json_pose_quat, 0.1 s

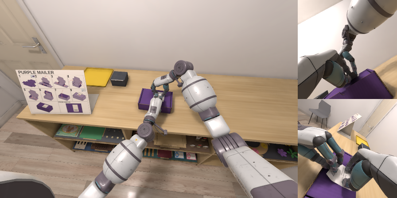R 700 -12 91, 1 1 -100, 16 99 1, 26, tips 21 35 153, 30 82 154, 6 82 154. L 634 -9 98, 84 -11 -53, -53 7 -85, 0, tips 22 -49 152, 30 -66 153, 6 -66 154. Base. Head 6 50. Camera 122 7 711, 64 6 -76, 10 -100 0
{"right": {"position": [0.700, -0.012, 0.091], "rotation": [0.003, 0.082, 0.997, 0.003], "gripper": 0.026, "thumb": [0.021, 0.035, 0.153], "index": [0.030, 0.082, 0.154], "middle": [0.006, 0.082, 0.154]}, "left": {"position": [0.634, -0.009, 0.098], "rotation": [0.318, -0.576, 0.659, -0.364], "gripper": 0.000, "thumb": [0.022, -0.049, 0.152], "index": [0.030, -0.066, 0.153], "middle": [0.006, -0.066, 0.154]}, "base": [0.000, 0.000, 0.000], "head": [0.096, 0.870]}

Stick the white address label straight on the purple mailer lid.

{"right": {"position": [0.700, -0.013, 0.079], "rotation": [0.004, 0.082, 0.997, 0.002], "gripper": 0.024, "thumb": [0.021, 0.036, 0.152], "index": [0.030, 0.080, 0.154]}, "left": {"position": [0.636, -0.010, 0.105], "rotation": [0.319, -0.575, 0.659, -0.365], "index": [0.030, -0.067, 0.153], "middle": [0.006, -0.067, 0.154]}}
